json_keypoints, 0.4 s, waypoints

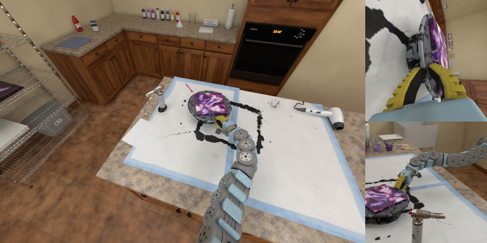R 887 -26 989, 72 59 -36, 28 23 93, 13. Camera 292 22 1665, 60 18 -78, 30 -96 0
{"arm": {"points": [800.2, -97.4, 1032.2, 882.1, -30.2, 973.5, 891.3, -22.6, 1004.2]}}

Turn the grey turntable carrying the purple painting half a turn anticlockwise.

{"arm": {"points": [824.9, -127.3, 1032.0, 897.8, -50.8, 973.3, 905.4, -42.7, 1000.8]}}
